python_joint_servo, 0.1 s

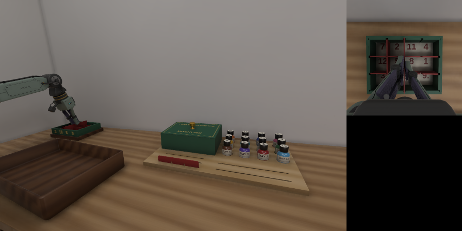R joints -65 94 81 69 -91 -80 1, 847 311 74, 34 -3 -94, -9 -100 0, 2. Torso joints 613. Base. Camera 143 -510 293, 92 31 -23, 31 -95 -6
arm.servo_j([-1.138, 1.640, 1.410, 1.210, -1.584, -1.399, 0.012])
arm.gripper.move(0.002)
torso.move(0.613)
base.move(0.000, 0.000, 0.000)

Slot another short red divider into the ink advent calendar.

arm.servo_j([-1.140, 1.638, 1.424, 1.217, -1.586, -1.384, 0.007])
arm.gripper.move(0.000)
